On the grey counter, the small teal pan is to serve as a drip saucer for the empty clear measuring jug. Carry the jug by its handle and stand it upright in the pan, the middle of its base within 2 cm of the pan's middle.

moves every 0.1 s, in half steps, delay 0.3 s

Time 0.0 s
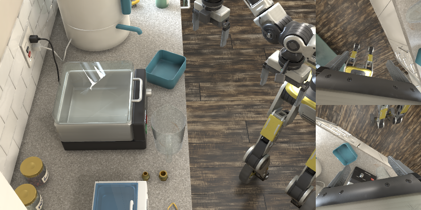C551 R540715503500600500570500429110e562684568 L588720442500600500430500572110e649679405

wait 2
R497500503498504499500
R491502506494510500500
R484502510491518498500
R479504514489524497500e503516520
R475506517484530496500e505522526
R470510520481536492500e504532530
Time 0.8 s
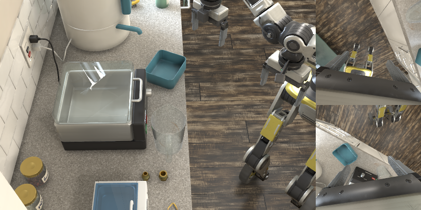C551 R539715505501600496564497423110e562686570 L588720442500600500430500572110e649679405

R464514522479542491500e499538529
R461518518478546487500e497546530
R461522517475548484500e495552528
R457528516475550482500e493558527
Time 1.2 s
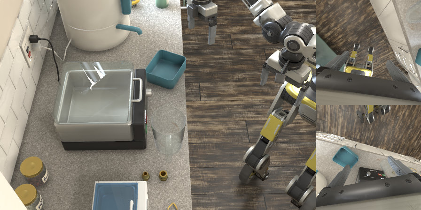C551 R532717509503598482541482411110e563693576 L588720442500600500430500572110e649679405

R455534508475550478500e487562520
R456542497476550471500e483566513
R455546487475548469500e481570507
R458548474477546467500e477570498
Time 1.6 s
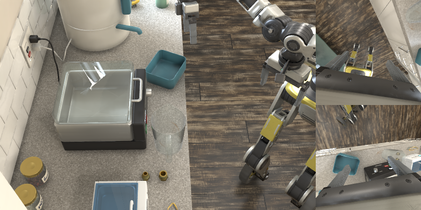C551 R523723512507592461501461408110e561705582 L588720442500600500430500572110e649679405

R463550460480544464500e467568486
R465550445483540461500e462562473
R469546430488536462500e459556463
R477542419492532463500e459546453 Le500500500
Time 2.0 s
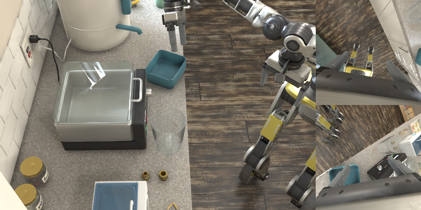C551 R513734506512581443459452423110e555721581 L588720442500600500430500572110e649679405

R482534410495530464500e457536447
R489526397499528465500e455524438
R497522393504524468500e457512433
R502512396505522474500e462498434
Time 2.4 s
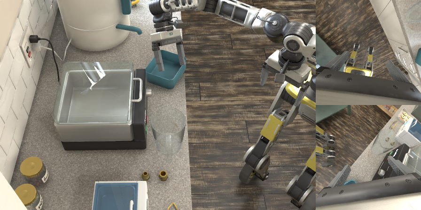C551 R508743489519572433429463440110e546731571 L588720442500600500430500572110e649679405

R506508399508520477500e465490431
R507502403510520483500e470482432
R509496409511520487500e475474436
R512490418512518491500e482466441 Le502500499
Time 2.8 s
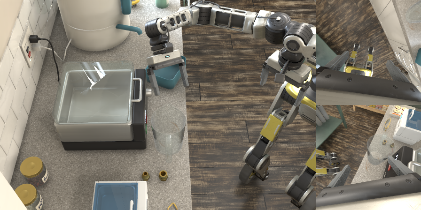C551 R508746465524571433414483452110e537732555 L588720442500600500430500572110e649679405

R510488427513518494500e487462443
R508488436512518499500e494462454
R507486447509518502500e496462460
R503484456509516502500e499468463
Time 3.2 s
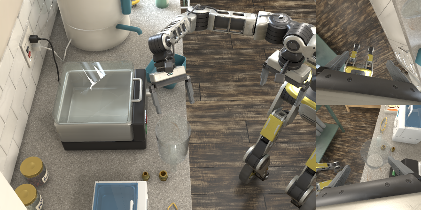C551 R511745447520575437407494464110e533725541 L588720442500600500430500572110e649678405

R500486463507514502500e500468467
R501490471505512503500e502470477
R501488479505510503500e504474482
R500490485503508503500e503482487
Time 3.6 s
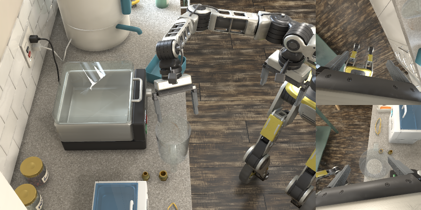C551 R512742436512580441403496475110e533717533 L588720442500600500430500572110e649678405

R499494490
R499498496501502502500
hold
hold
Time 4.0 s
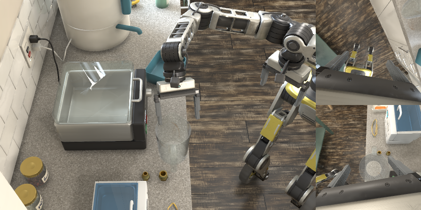C551 R512740433506581442402494481110e533713530 L588720442500600500430500572110e649679405

R495508481506504498460
R489518457514508498460
R486532440520512497460
R483540434526518497484
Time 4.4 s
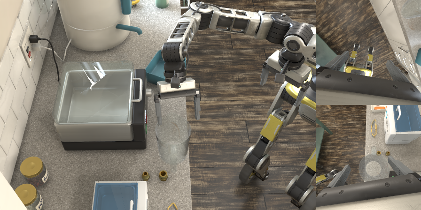C551 R511740431505582443402494482102e534713527 L588720442500600500430500572110e649679405

R482548441531520498500
R487552450529520499500
R492562461520516499500
R494568470514510498500
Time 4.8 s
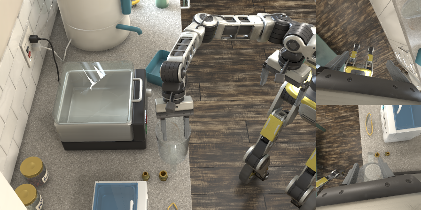C551 R508749418502592460400499493056e538711504 L588720442500600500430500572110e649679405

R495558481
R496544486
R498530492501500502500
R499522496
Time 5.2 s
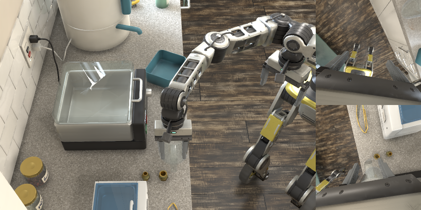C551 R507762411500596471400501502056e544717488 L588720442500600500430500572110e649679405

R499510498
hold
hold
R500500500500500500460
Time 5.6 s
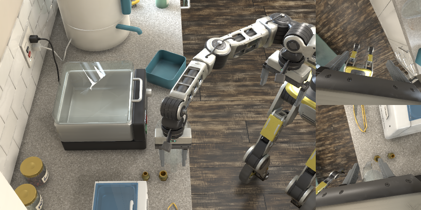C551 R506767410500596471400500502056e545719487 L588720442500600500430500572110e649679405

R500500500500500500460
R500500500500500500465
hold
R501496502
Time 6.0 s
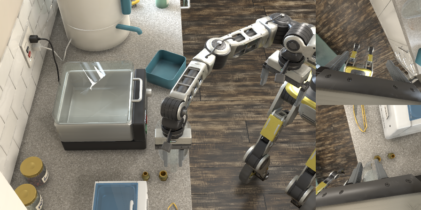C551 R506767410499596471400500502021e545719487 L588720442500600500430500572110e649679405

R501484512
R501470527
R501460549500502500500
R502454570500504500500
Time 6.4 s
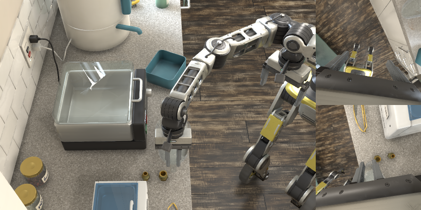C551 R507766411499596471400500502022e543718489 L588720442500600500430500572110e649679405

R500454587499504498500
R501456597501506498500
R500462603502506499500e486476603
R499466606502508499500
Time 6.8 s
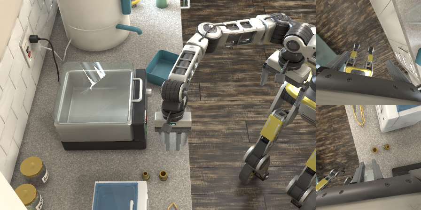C551 R506757425498595470400500504022e537713507 L588720442500600500430500572110e649679405

R496470609501510498500
R495474605502510499500
R494480586502508499500
R495484566502506499500
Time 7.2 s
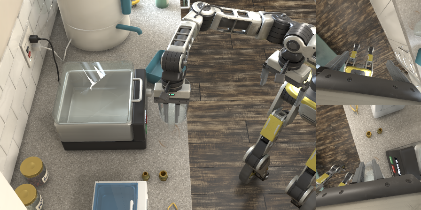C551 R506749448497595470401500511022e534710530 L588720442500600500430500572110e649679405

R497492534502504499500
R499498511
hold
hold
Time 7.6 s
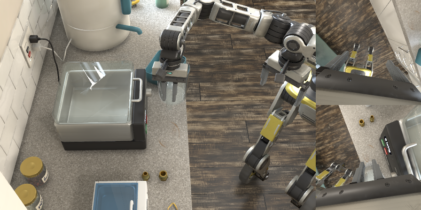C551 R504746462495595470401500516022e536711542 L588720442500600500430500572110e649679405

R497496521502502499500
R495492545502506499500
R491488567500508500500
R486488580502510499500
R482490589501514498500
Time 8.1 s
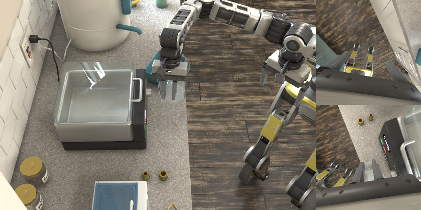C551 R504746465495596471401500517022e536711546 L588720442500600500430500572110e649679405

R479492594502514499500
R476492595502514499500
R475494592500514500500
R476500581500512500500
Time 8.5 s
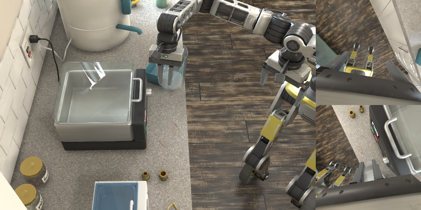C551 R501744483493596472403500526022e540715559 L588720442500600500430500572110e649679405

R481504569502510499500
R485510554502508499500
R490520540502506499500
R493536522
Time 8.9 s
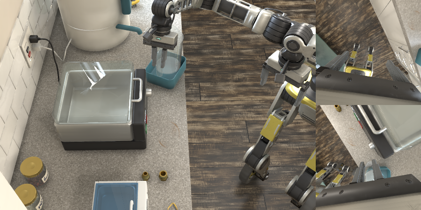C551 R495743502490595472406500535022e545720568 L588720442500600500430500572110e649679405

R498550509502502499500
R501558502
R500558500
R500550500
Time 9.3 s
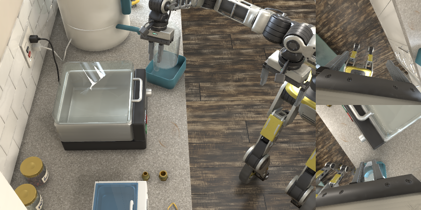C551 R493751510489596473408500538022e547723572 L588720442500600500430500572110e649679405

R500542500
R502532499
R502522499
R501514502
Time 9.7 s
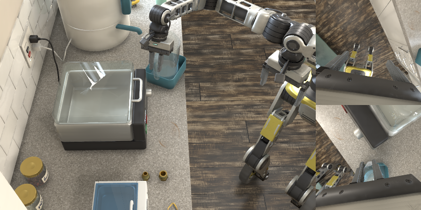C551 R493761510489596473408500539022e549726574 L588720442500600500430500572110e649679405

R501510502
hold
hold
hold
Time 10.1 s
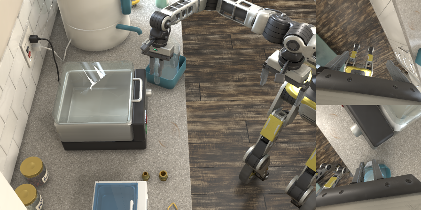C551 R493766510489596473408500539022e549726575 L588720442500600500430500572110e649679405

R500502500498500501524
hold
hold
hold
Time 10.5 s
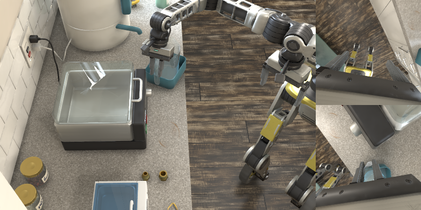C551 R493766510488596473408500539039e549726575 L588720442500600500430500572110e649679405

R501490502
R502476506
R507458513
R511442518
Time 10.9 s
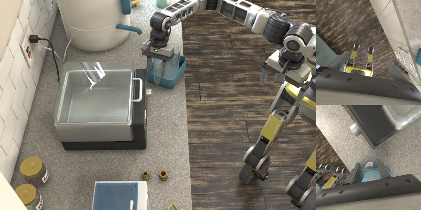C551 R493766510488596473408500539046e549726575 L588720442500600500430500572110e649679405

R520430520
R531428523
R545434523
R559444522
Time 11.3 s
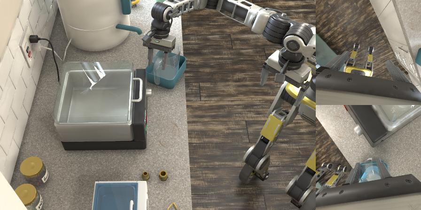C551 R496754513488595473408500539046e550726576 L588720442500600500430500572110e649679405

R561456519
R554472515
R537486507
R515494502
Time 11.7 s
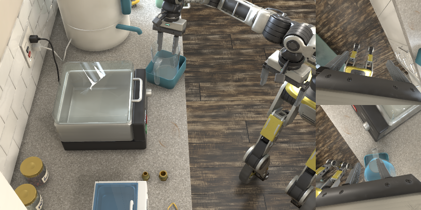C551 R507741518488595473408499539046e553727580 L588720442500600500430500572110e649679405

hold
hold
R500502500
hold
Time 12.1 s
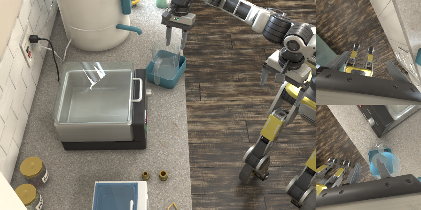C551 R512739519488595473408500539046e555728581 L588720442500600500430500572110e649679405

hold
hold
hold
hold
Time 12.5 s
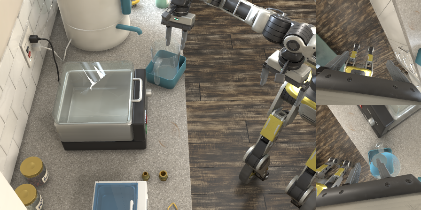C551 R512739519488596473408500539046e555728581 L588720442500600500430500572110e649679405

hold
hold
hold
hold
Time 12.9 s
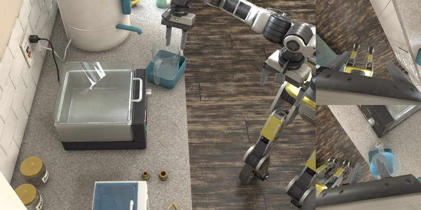C551 R512739519488596473408500539046e555728581 L588720442500600500430500572110e649679405

done
